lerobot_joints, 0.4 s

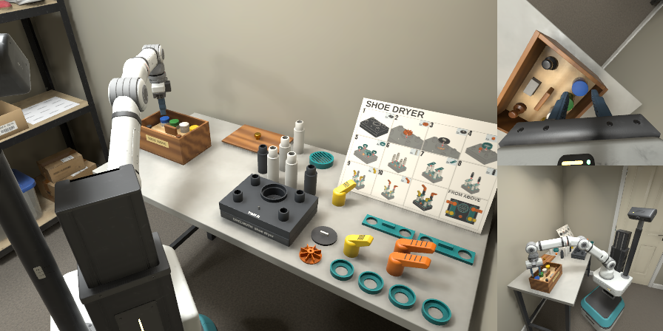R joints 23 45 50 0 85 81, 691 -262 132, 1 0 -100, 97 -24 1, 43. Torso joints 305. Base. Camera -710 -45 752, 77 -32 -55, -41 -91 -4
{"j1.pos": 22.6, "j2.pos": 45.2, "j3.pos": 49.8, "j4.pos": 0.1, "j5.pos": 84.7, "j6.pos": 81.3, "grip.pos": 39, "t1.pos": 304.7, "forward.pos": 0.0, "left.pos": 0.0, "turn_left.pos": 0.0}

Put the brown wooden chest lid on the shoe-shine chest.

{"j1.pos": 25.7, "j2.pos": 43.8, "j3.pos": 47.5, "j4.pos": 0.1, "j5.pos": 88.4, "j6.pos": 78.2, "grip.pos": 39, "t1.pos": 304.7, "forward.pos": 0.0, "left.pos": 0.0, "turn_left.pos": 0.0}
